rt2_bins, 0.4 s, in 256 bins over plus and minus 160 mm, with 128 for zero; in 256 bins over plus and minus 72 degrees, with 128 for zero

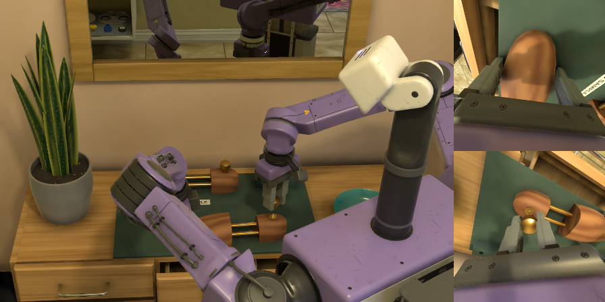R 479 -90 109, 1 0 -100, -15 99 0, 26. L 560 90 25, -11 -24 -97, 91 -41 0, 85. Base. Camera -552 724 1173, 68 -45 -58, -53 -85 3

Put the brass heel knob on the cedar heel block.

0 128 128 122 128 128 128 252 128 128 128 128 128 128 52 128 128 128
